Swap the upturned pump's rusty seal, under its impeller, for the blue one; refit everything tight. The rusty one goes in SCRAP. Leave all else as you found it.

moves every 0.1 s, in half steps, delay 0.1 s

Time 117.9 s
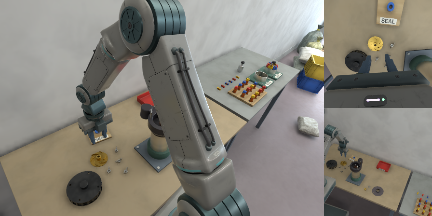C541 R454647374500600501572500569039e501524336

R556402513e571452461
R570410518
R579422522
R589434522
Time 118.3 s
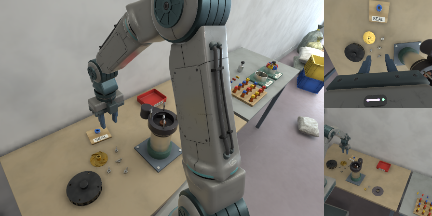C541 R467628378500600501572500569039e515514328

R595444523
R603456527
R607466528
R609476528
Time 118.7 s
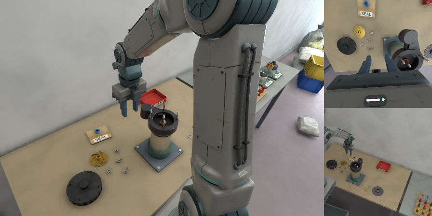C541 R488619383500600500572500569039e524510320

R611486528
R613498529
R601516524
R572544519
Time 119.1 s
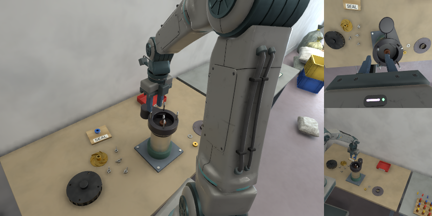C541 R510618388500600500572500569039e530509319

R543566511
R517576506
R506570501
R500560500
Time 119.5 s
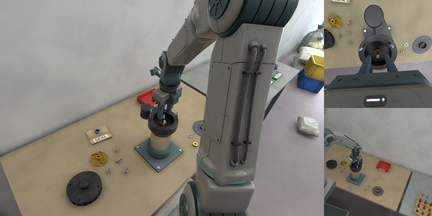C541 R515632389500600500572500569039e531512328

R500548500
R500534500
R498522500
R498510500
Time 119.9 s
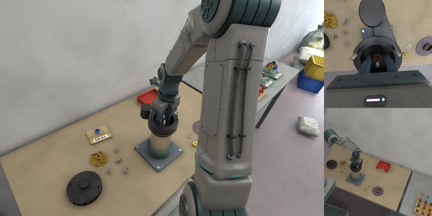C541 R515640389500600500573500569039e530515333

hold
hold
R500500500500500500461
R500500500
hold
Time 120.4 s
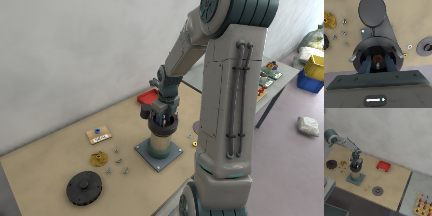C541 R515640389500600500572500569026e530515333

hold
R500498500
R500490500
R500480500
R500462500
R500448500
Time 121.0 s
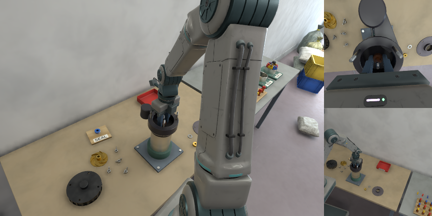C541 R515638389500600500572500569026e530514331

R500434500
R500414502
R498404512504506501500
R497410526508512502500
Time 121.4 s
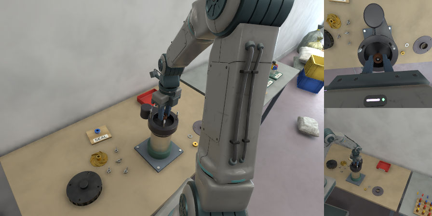C541 R515622390500600501573499568026e531510321

R492452560510516502500
R485480593509518504500
R482506611509518504500
R481518616511516504500
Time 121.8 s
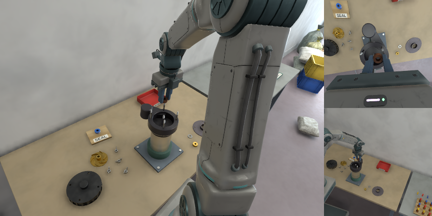C541 R513615403499600507580497560026e530512327

R481532613512516502500e493546584
R482544609511516504500
R485554605511516504500
R486560601511516504500
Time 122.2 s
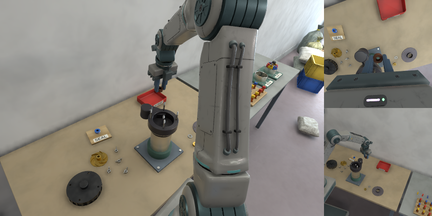C541 R510622426497599514586495550026e528522344

R485568597509518504500
R483574593507516506500
R487578587507516506500
R487582585509516506500
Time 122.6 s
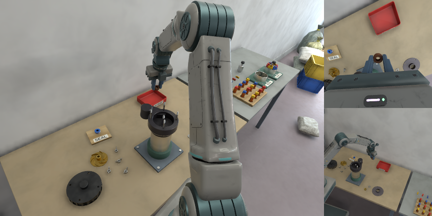C541 R507637447496598520592496538026e525537360

R486586581507516506500
R487590577507516506500
R489592575505516505500
R490592571505518505500
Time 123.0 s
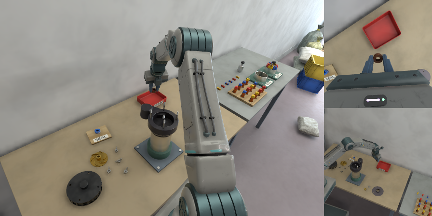C541 R504654463495597525596498528026e521556372

R489588565503518505500
R491582555503516505500
R493556535504510503500
hold
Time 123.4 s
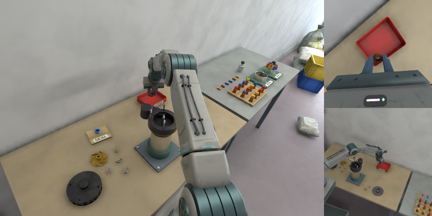C541 R502669473495596526598500518026e519577379

hold
hold
R502502500
hold
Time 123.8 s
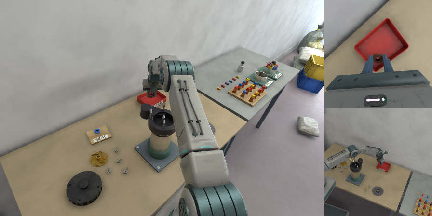C541 R502670474495596528599500517026e519577379

hold
R500526500
R500552500
R500564500
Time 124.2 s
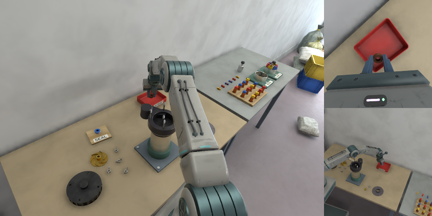C541 R502674474495596527599500517026e519581380

R500548502
R500534500
R500524500
hold
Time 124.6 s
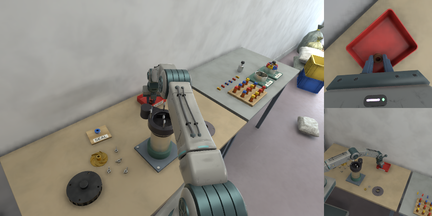C541 R502683475495596527599500517026e518587381

R500504500
hold
hold
R500504498500500500513
hold
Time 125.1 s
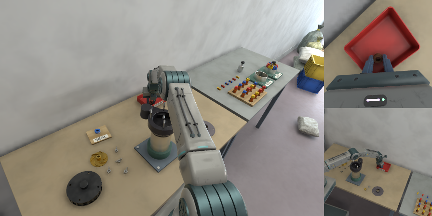C541 R502684474495596527599500517034e518587381

hold
hold
R500488500
R500472502
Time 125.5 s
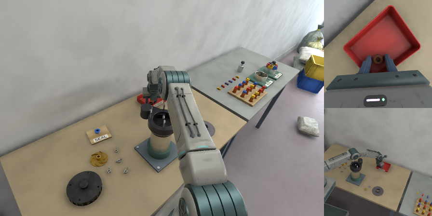C541 R502684474495596527599500517039e518586381

R500450500
R500436500
R485434485498498500500
R461448460496496497500
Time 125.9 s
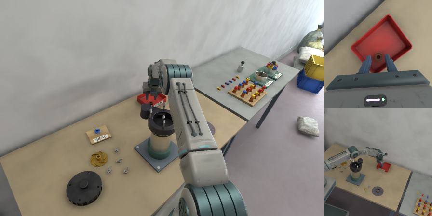C541 R502672474495596527598500517039e518578380

R435462436496494497500
R424468423496492497500
R419472416495492497500
R417478414493492496500
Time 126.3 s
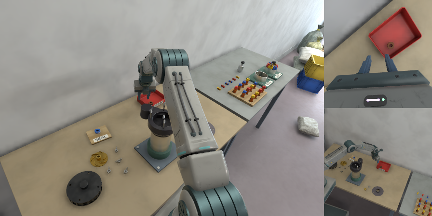C541 R485665457496597524597499523039e510562373

R415484414491476492500
R418490412492448488500
R418496412493436486500
R418504412492448488500
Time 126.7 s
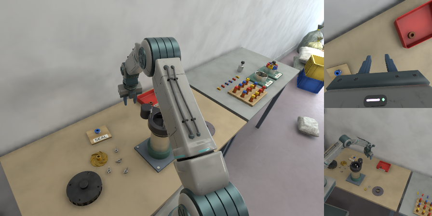C541 R470663442496598519587494549039e502554366

R415514414489466492500
R417522414487482495500
R421530415486490497500
R421536415486492497500
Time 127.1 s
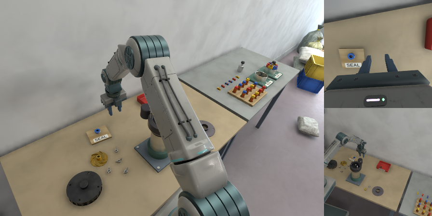C541 R454667425498599510577495564039e493554361

R424540421486492497500e459528492
R433544429484492497500
R453534450488494498500
R477518473
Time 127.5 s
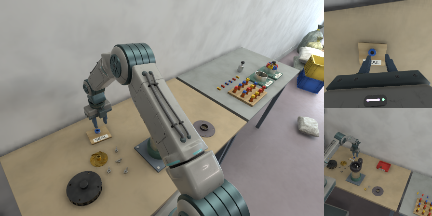C541 R439676410500600501573499568039e485560360

R493502493
hold
hold
R495518505
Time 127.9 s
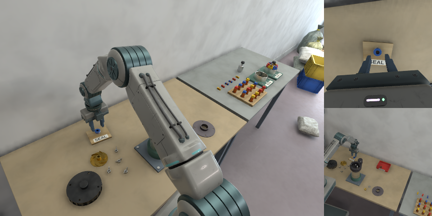C541 R439676410500600500573500568039e484560359

R490534508
R493540507
R497528505
R502516502
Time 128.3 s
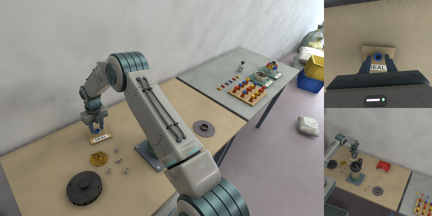C541 R438682411500600500573500568039e483566361

R500510500
R500506500
hold
hold
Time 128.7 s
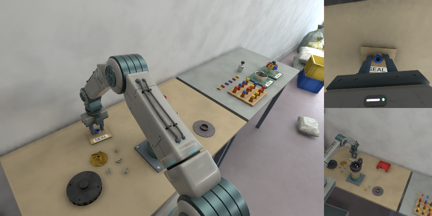C541 R438684411500600500573500568039e482567361

R500498500498500500461
hold
hold
hold
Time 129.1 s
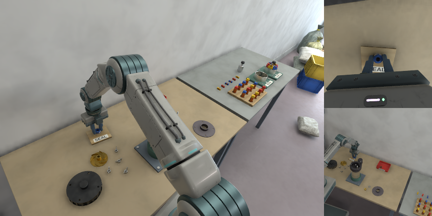C541 R438683411500600500573500568025e482567362

R500494500
R500482500
R511460498
R528436491
R546416487
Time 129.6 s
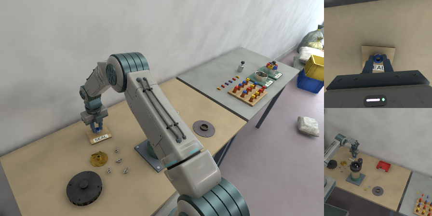C541 R439678411500600500573500568025e485561360

R556402485
R560400484
R563400482
R567402481
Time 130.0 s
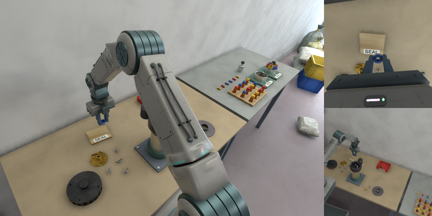C541 R450659408500600500573500568025e495542354

R569404481
R573408482
R575410480500500500500
R580414477
